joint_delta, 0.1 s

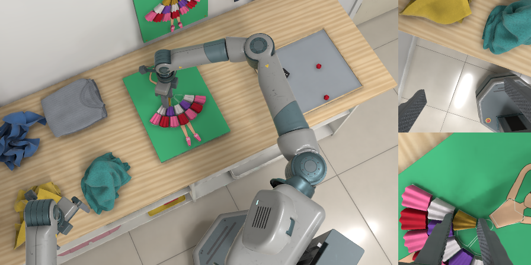R joints 94 41 -106 83 -78 75 19, 671 -274 840, -6 13 -99, 35 -93 -14, 42. L joints 123 52 -103 102 -68 98 -130, 561 324 1104, 0 0 -100, 0 -100 0, 128. Torso joints 641. Base. Camera 118 228 2479, 21 -27 -94, -81 -59 -1

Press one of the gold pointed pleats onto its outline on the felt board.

R502500501501501502501509 B500500500
